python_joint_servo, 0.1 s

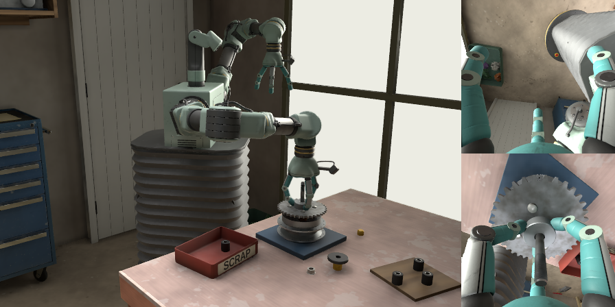R joints 109 63 -113 112 -115 98 -33, 435 -351 123, 0 0 -100, -64 -77 0, 40, tips 0 -26 145, 26 14 146, -25 13 146. L joints -8 136 44 121 -71 107 -72, 291 248 398, 0 0 -100, 0 -100 0, 142, tips 0 82 147, 71 -41 147, -71 -41 147. Torso joints 315. Base. Camera 441 -1701 636, -16 95 -26, 99 17 0
right.servo_j([1.895, 1.106, -1.964, 1.961, -2.002, 1.713, -0.579])
right.gripper.move(0.040)
right.move_thumb(0.000, -0.026, 0.145)
right.move_index(0.026, 0.014, 0.146)
right.move_middle(-0.025, 0.013, 0.146)
left.servo_j([-0.144, 2.367, 0.776, 2.104, -1.231, 1.867, -1.258])
left.gripper.move(0.142)
left.move_thumb(0.000, 0.082, 0.147)
left.move_index(0.071, -0.041, 0.147)
left.move_middle(-0.071, -0.041, 0.147)
torso.move(0.315)
base.move(0.000, 0.000, 0.000)

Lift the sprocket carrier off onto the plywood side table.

right.servo_j([1.901, 1.106, -1.959, 1.955, -1.992, 1.720, -0.583])
right.gripper.move(0.025)
right.move_thumb(0.000, 0.009, 0.122)
right.move_index(-0.020, -0.011, 0.106)
right.move_middle(0.019, -0.011, 0.108)
